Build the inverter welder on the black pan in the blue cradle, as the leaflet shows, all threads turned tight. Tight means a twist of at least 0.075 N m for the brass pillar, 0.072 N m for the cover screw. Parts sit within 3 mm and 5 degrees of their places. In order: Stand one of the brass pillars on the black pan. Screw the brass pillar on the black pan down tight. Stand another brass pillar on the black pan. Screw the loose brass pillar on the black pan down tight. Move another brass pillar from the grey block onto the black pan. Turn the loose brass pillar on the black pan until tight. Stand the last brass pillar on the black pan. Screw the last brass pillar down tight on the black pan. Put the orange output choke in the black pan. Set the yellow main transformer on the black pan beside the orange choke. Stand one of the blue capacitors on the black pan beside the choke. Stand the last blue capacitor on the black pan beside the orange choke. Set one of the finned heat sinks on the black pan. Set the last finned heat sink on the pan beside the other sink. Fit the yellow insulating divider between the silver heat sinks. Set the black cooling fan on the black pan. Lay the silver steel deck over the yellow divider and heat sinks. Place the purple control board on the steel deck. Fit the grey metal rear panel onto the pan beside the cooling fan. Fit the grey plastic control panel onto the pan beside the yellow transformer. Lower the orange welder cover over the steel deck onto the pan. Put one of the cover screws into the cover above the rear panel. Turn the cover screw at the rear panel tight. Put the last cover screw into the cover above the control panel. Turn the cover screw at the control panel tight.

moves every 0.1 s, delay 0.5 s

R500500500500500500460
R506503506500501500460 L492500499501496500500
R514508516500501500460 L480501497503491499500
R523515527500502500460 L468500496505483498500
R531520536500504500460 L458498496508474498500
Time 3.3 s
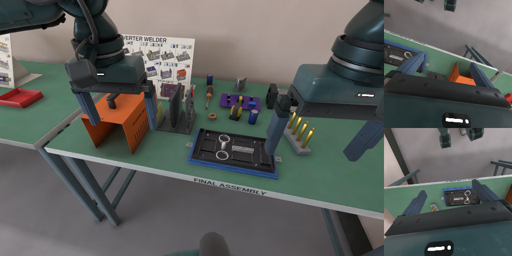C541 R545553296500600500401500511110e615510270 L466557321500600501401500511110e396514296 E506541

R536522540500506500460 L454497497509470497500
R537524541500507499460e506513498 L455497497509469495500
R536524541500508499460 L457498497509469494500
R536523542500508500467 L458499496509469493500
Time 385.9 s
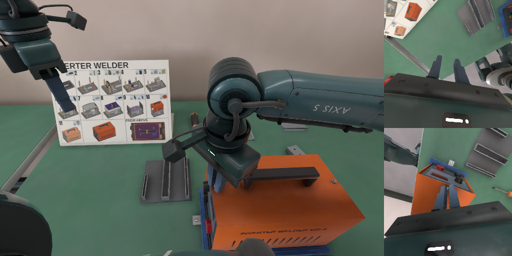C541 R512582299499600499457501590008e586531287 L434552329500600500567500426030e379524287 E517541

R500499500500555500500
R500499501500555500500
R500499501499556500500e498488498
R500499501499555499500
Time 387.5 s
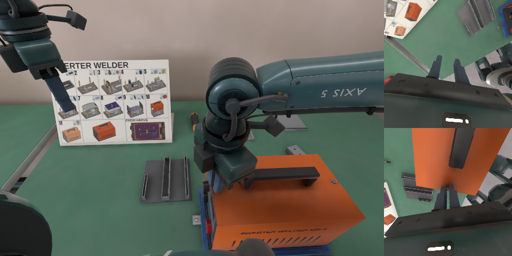C541 R512583299499600499531500405008e585516284 L435552329500600500567500426030e379524287 E517541

hold
hold
R500501500500488500500
R500501500500465500500
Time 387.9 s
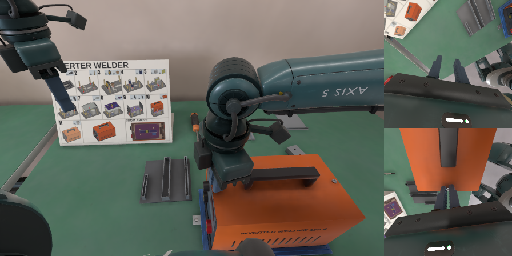C541 R512582299499600499526500404009e585516284 L434552329500600500567500426030e379524287 E517541

R500500500500449500500
R500500500500445500500
R500500500500444500500
R500500500500444500500
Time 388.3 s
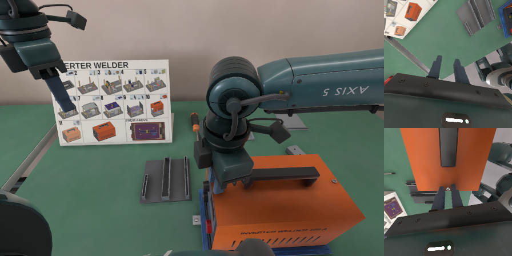C541 R512582299499600499533500406016e585516284 L434552329500600500567500426030e379524287 E517541

R500500500500443501500
R500500500500443501500
R500500500501445500500
R500500500501445500500
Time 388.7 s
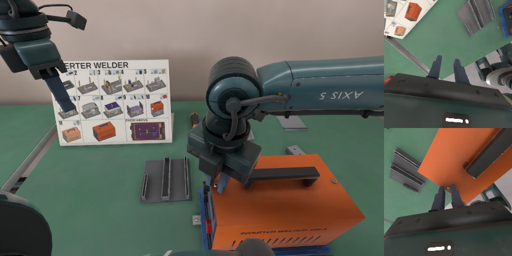C541 R512582299499600499586500448016e586520285 L434552329500600500567500426030e379524287 E517541

R500500500500444501500
R500500500500444501500
R500500500500444500500
R500500500500443500500
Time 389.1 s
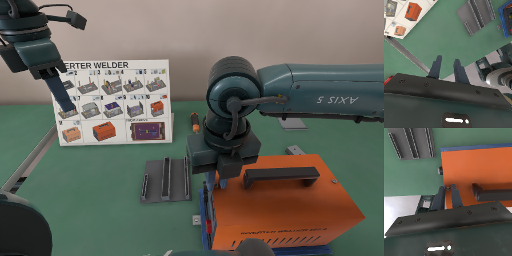C541 R512582299499600499592501540016e586525286 L434552329500600500567500426030e379524287 E517541

R500500500500443501500
R500500500500444501500e501503500
R500500500501444500500
R500500500501444500500
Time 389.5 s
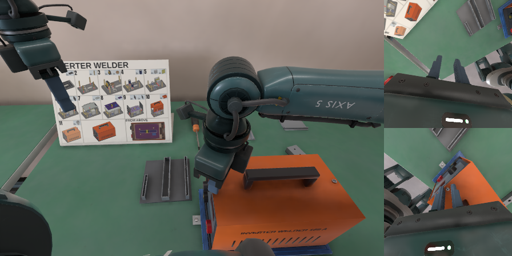C541 R512582299499600499531501595016e586529287 L434552329500600500567500426030e379524287 E517541

R500500500500444500500
R500500500500444500500
R500500500500445501500
R500500500500444501500
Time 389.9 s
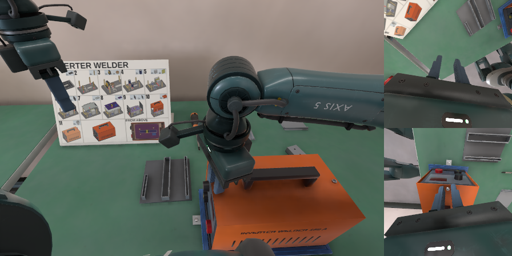C541 R512582299499600499449501586016e586531287 L434552329500600500567500426030e379524287 E517541

R500500500500444500500
R500500500500444500500
R500500500500444500500
R500500500500444500500
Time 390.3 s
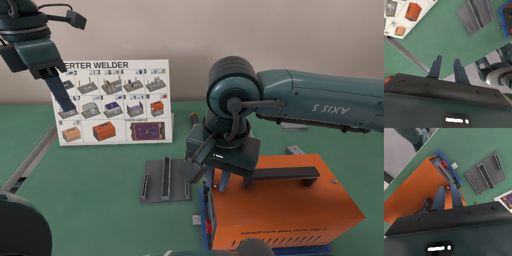C541 R512582299499600499402499519016e586534287 L434552329500600500567500426030e379524287 E517541

R500500500500456500484
R500500500500479500500
hold
hold
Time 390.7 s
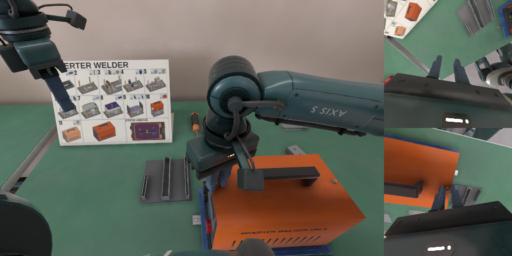C541 R512582299499600499421499439016e586536288 L435552329500600500567500426030e379524287 E517541

R500500500500513500500
R500500500500535500500
R500500500500551500500
R500500500500556500500
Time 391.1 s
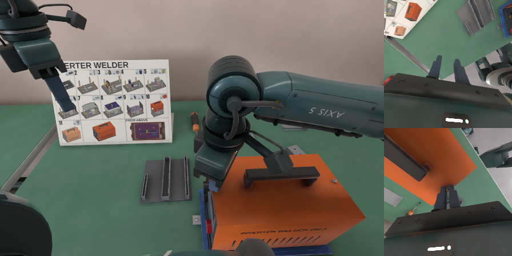C541 R512582299500600499451499413008e586537288 L434552329500600500567500426030e379524287 E517541

R500500500500557500500
R500500500500557499500e502491499
R500500500500557499500
R500500500500557500500
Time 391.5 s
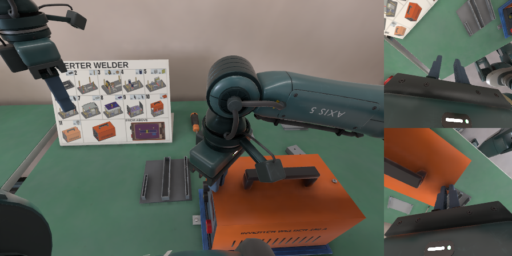C541 R512582299499600499418499443007e586536288 L434552329500600500567500426030e379524287 E517541

R500500500500557500500
R500500500499556500500
R500500500499557500500
R500500500500557499500
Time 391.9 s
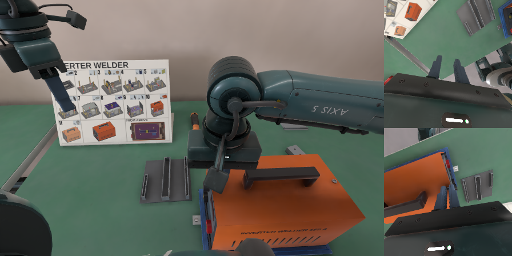C541 R512582299500600499403500525007e586533287 L435552329500600500567500426030e379524287 E517541

R500500500500557499500
R500500500500556500500
R500500500500556500500
R500500500499556499500
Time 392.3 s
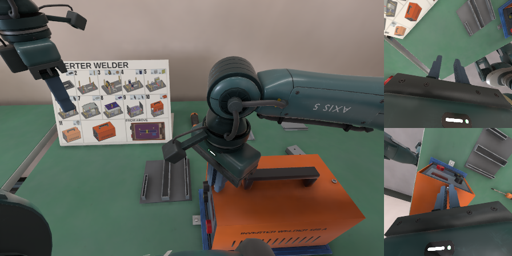C541 R512582299499600499455501589007e586532287 L434552329500600500567500426030e379524287 E517541

R499500500499557499500e498489499
R500500500500556500500
R500500500500556500500
R500500500500557500500
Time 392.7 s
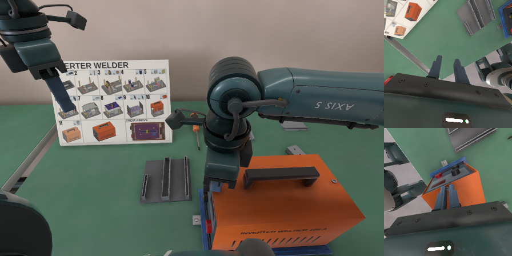C541 R512582299499600499538501593007e586529287 L434552329500600500567500426030e379524287 E517541

R500500500500556499500
R500500500500556499500
R500500500500557500500
R500500500500557500500
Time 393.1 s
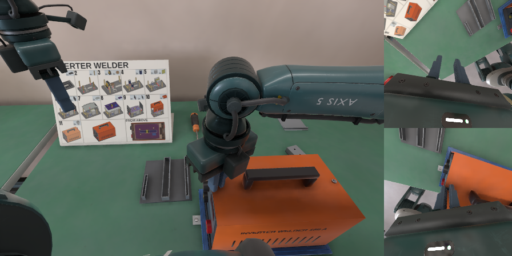C541 R512582299499600499595501532007e586525286 L434552329500600500567500426030e379524287 E517541

R500500500499557500500
R500500500499557499500e497486497
R500500500500543499510
R500500500500521500508
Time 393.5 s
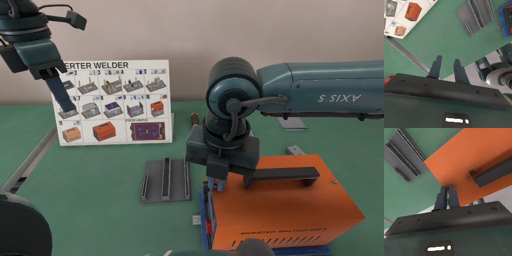C541 R512582299499600499586500450007e586521285 L434552329500600500567500426030e379524287 E517541

hold
hold
hold
hold
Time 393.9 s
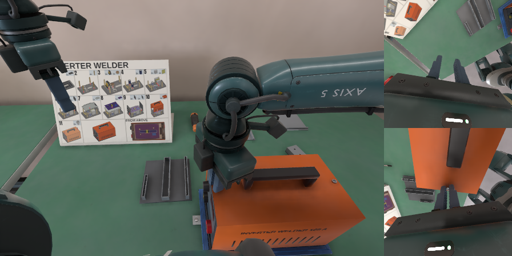C541 R512582299500600499526499403011e585516284 L435552329500600500567500426030e379524287 E517541

R500500500500476500500
R500500500500452500500
R500501500500444500500
R500500501501444501500
R500500500501444501500
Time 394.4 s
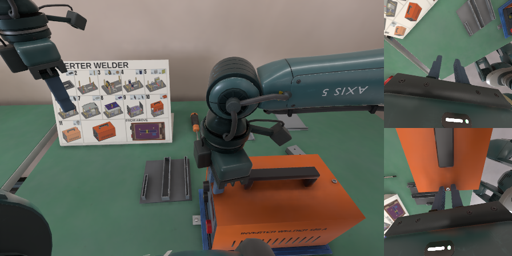C541 R512582299499600499521499402015e585516284 L434552329500600500567500426030e379524287 E517541

R500500500500444500500
R500500500500444500500
R500500500500443500500
R500500500501443501500
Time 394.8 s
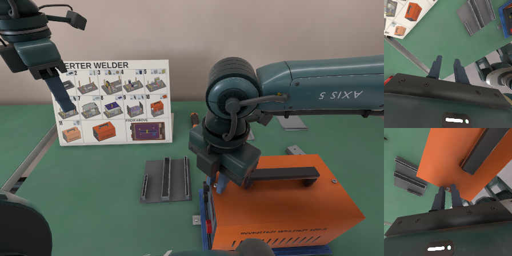C541 R512583299499600499577500437015e585519285 L434552329500600500567500426030e379524287 E517541

R500500500500444501500
R500500500500444500500
R500500500500444500500
R500500500500443500500
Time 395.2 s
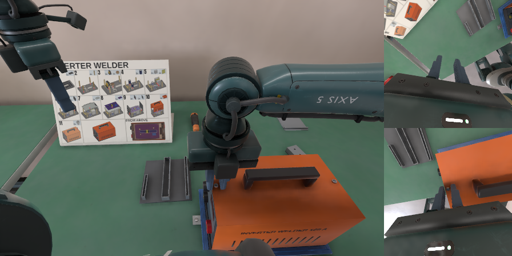C541 R512582299500600499596501527015e586525286 L434552329500600500567500426030e379524287 E517541

R500500500500443501500
R500501500500444501500
R500500500501443501500
R500500500501444501500
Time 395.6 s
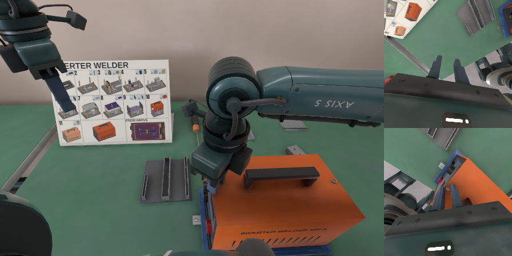C541 R512582299500600499543501590015e586529287 L434552329500600500567500426030e379524287 E517541

R500500500500444500500
R500500500500444500500
R500500500500443500500
R500500500500444500500
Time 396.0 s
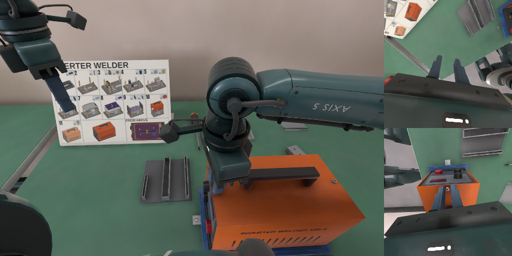C541 R512582299499600499470501595015e586531287 L434552329500600500567500426030e379524287 E517541

R500500500500443500500e501501500
R500500500500443501500
R500500500500444501500
R500500500500444500500
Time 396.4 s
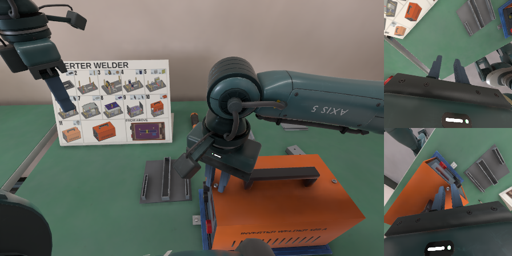C541 R512582299499600499405500530015e586535288 L434552329500600500567500426030e379524287 E517541

R500500500501447500485
R500500500500466500500
R500501500500488500500
hold
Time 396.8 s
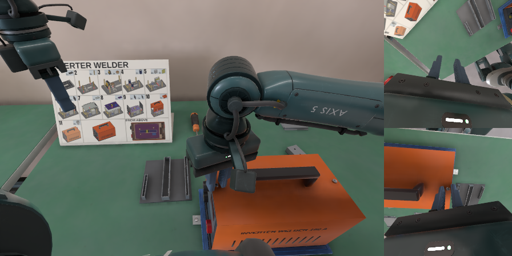C541 R512582299499600499414498448015e586536288 L434552329500600500567500426030e379524287 E517541

R500500500500504500500
R500500500500524500500
R500500500500545500500
R500500500500555500500
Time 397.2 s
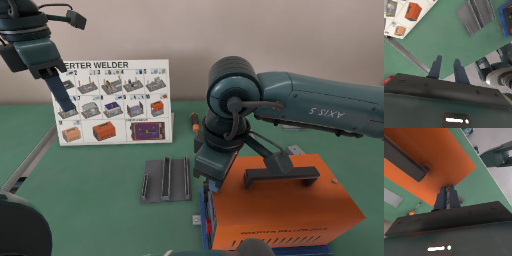C541 R512582299500600499451499413008e586537288 L434552329500600500567500426030e379524287 E517541

R500501500500556500500
R500500500500557500500
R500500500499557499500
R500500500499557499500
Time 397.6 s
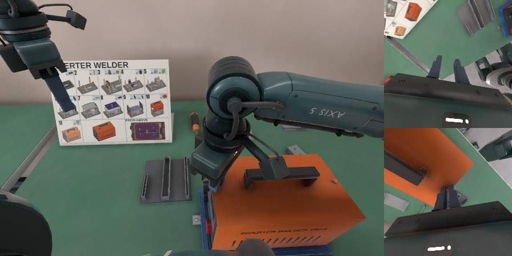C541 R512582299499600499431499428008e586537288 L434552329500600500567500426030e379524287 E517541

R500500500500556500500
R500500500500556500500e500492499
R500500500500557499500
R500500500500557499500
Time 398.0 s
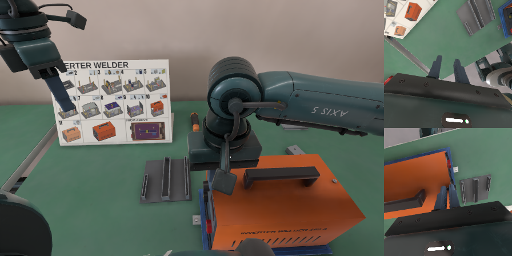C541 R512582299499600499401500515008e586535288 L434552329500600500567500426030e379524287 E517541

R500500500500556500500
R500500500500556500500
R500500500500556500500
R500500500499557500500
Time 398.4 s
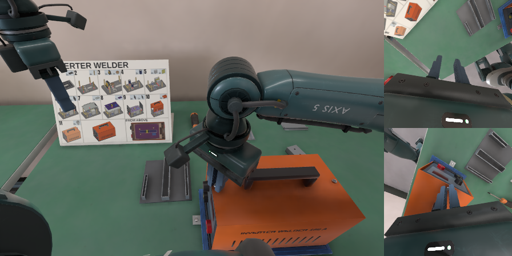C541 R512582299500600499446501584008e586532287 L434552329500600500567500426030e379524287 E517541

R500500500499557500500e498491499
R499500500500556499500
R499500500500556499500
R500500500500556500500
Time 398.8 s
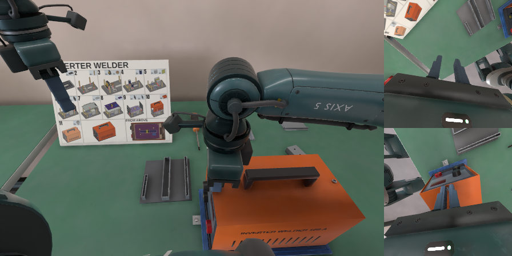C541 R512582299499600499517501598008e586530287 L434552329500600500567500426030e379524287 E517541

R500500500500557500500
R500500500500556500500
R500500500499556500500
R500500500499557500500e498487497
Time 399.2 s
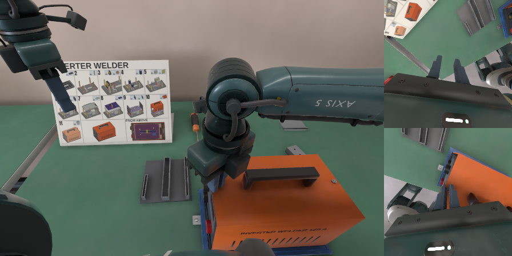C541 R512583299500600499591501542008e586526286 L434552329500600500567500426030e379524287 E517541

R500500500500557499500
R500500500500556499500
R500500500500552500510
R500500500500533500508
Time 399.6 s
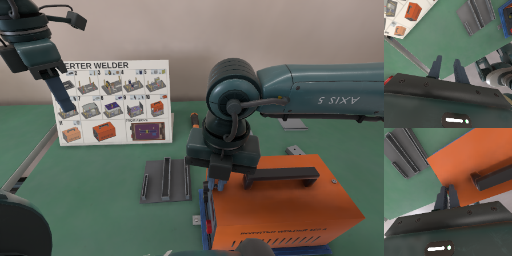C541 R512583299499600499591500459008e586523286 L434552329500600500567500426030e379524287 E517541

hold
hold
hold
hold
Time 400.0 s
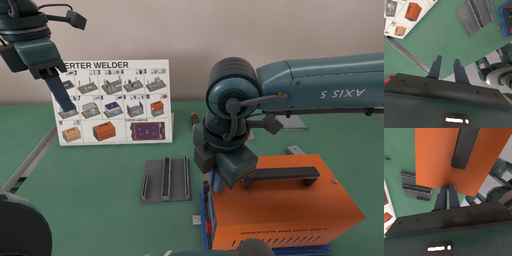C541 R512582299499600499532500405009e585517284 L434552329500600500567500426030e379524287 E517541

R499500500500476500500
R500500500500453500500
R500501500500445500500
R500500500500444500500
R500500500500443501500
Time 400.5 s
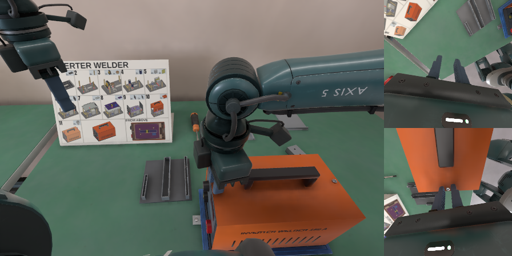C541 R512582299499600499522499402016e585516284 L434552329500600500567500426030e379524287 E517541

R500500500500443501500
R501500500500444500500
R500500500500444500500
R500500500501443501500
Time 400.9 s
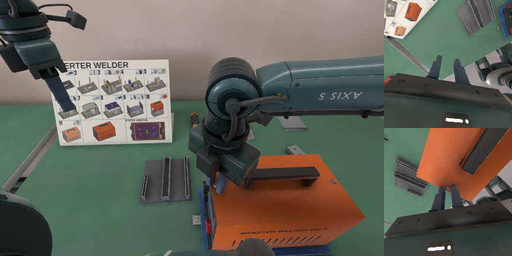C541 R512583299500600499583500445016e585521285 L434552329500600500567500426030e379524287 E517541

R500501500501443501500
R500500500500444500500
R500500500500444500500
R500500500500444501500
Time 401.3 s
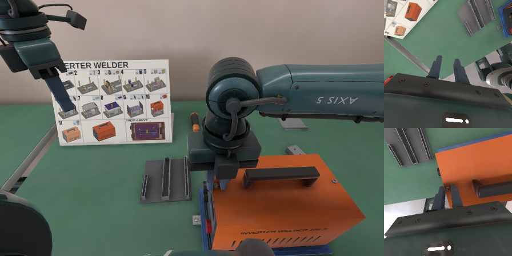C541 R512582299500600498596501527016e586525286 L434552329500600500567500426030e379524287 E517541

R500500500500444501500
R500500500500444500500
R500500500501443500500
R500500500500443501500
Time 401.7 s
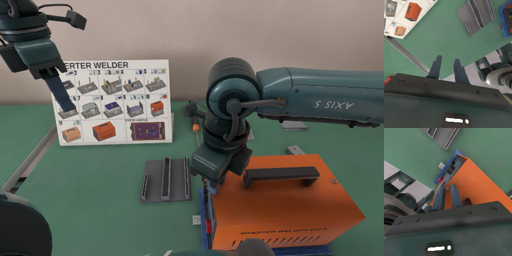C541 R512583299500600499552501585016e586528287 L434552329500600500567500426030e379524287 E517541

R500500500500443500500
R500500500500443500500
R500500500500443500500
R500500500500444501500e500502500
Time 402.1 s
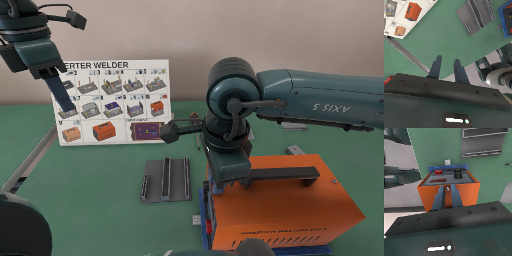C541 R512582299499600499460501592016e586532287 L434552329500600500567500426030e379524287 E517541

R500500500500444501500
R500500500500444500500
R500501500501443500500
R500500500501443501500
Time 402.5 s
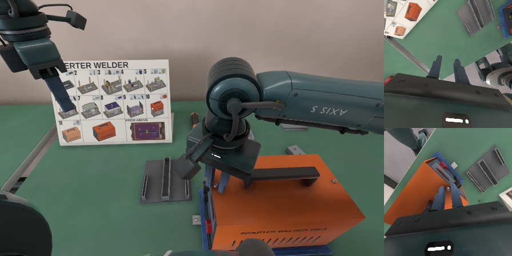C541 R512582299500600499404500530016e586535288 L435552329500600500567500426030e379524287 E517541

R501500500500447501484
R500500500500467500500
hold
hold
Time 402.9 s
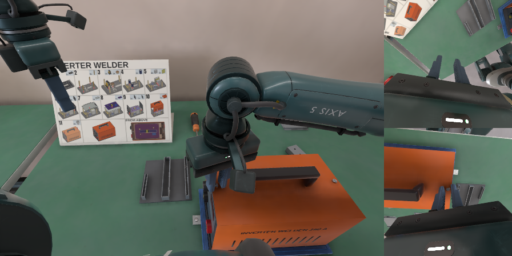C541 R512582299500600499410499457016e586536288 L434552329500600500567500426030e379524287 E517541

R500500500500504500500
R500500500500523500500
R500500500500545500500
R500500500500555500500
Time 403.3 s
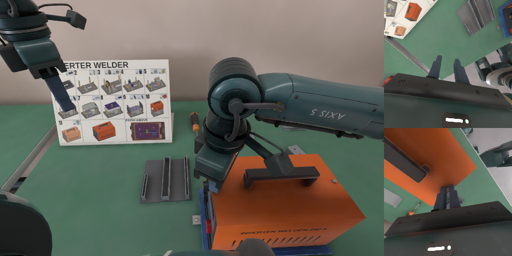C541 R512582299499600499451499413008e586537288 L434552329500600500567500426030e379524287 E517541

R500500500499557500500
R500500501499556500500
R500500501500556499500
R500500501500556499500e501490499
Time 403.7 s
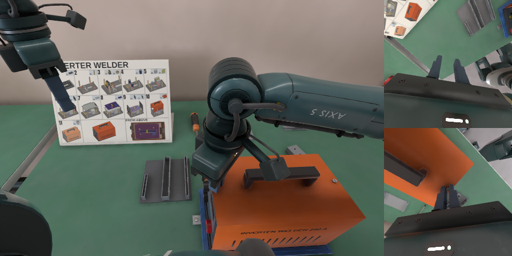C541 R512582299499600499424499435008e586537288 L434552329500600500567500426030e379524287 E517541

R500500501500557500500
R500500501500557500500
R500500500500556499500
R500500500500556499500
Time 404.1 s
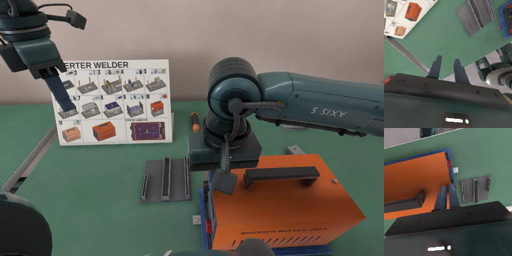C541 R512582299499600499401500514008e586535288 L434552329500600500567500426030e379524287 E517541

R500500500500557500500
R501500500500557500500
R501500500500556499500
R500500500499556499500
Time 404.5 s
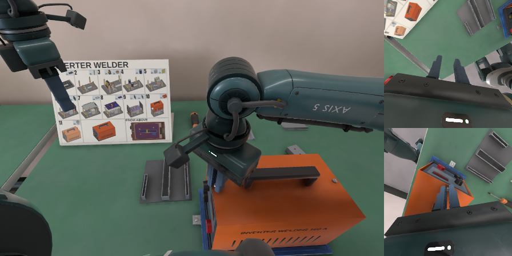C541 R512582299499600499446501584008e586532287 L434552329500600500567500426030e379524287 E517541

R500500500499556500500
R500500500500557500500
R500500499500557499500
R500500499500556499500
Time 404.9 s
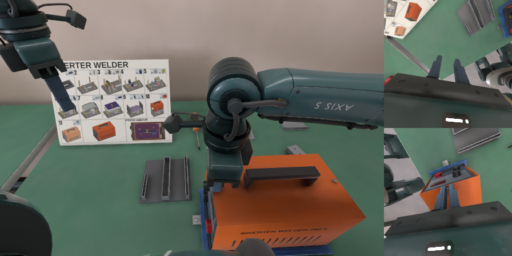C541 R512582299499600499528501596008e586529287 L434552329500600500567500426030e379524287 E517541

R500500499500556500500
R500500499499556500500
R500500499499556500500e498488498
R499500499499557499500
